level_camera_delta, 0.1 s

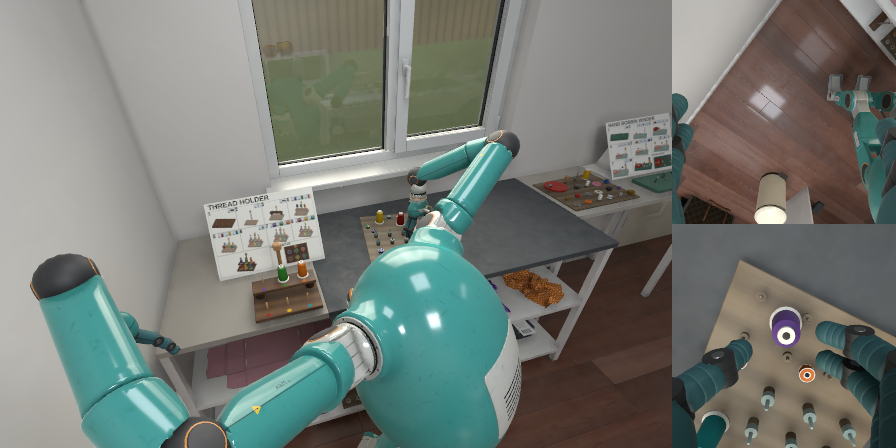R 279 780 1060, 9 99 -14, -84 -1 -54, 44, tips 0 -31 146, 12 30 146, -12 30 147. L -383 533 340, 0 100 0, 60 0 80, 126, tips 0 75 145, 12 -74 147, -12 -74 147. Base. Camera 892, -3 56 83, 100 6 0

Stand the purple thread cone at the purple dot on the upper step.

R499503499500464499500t500500499i500500500m500501500 B500500500
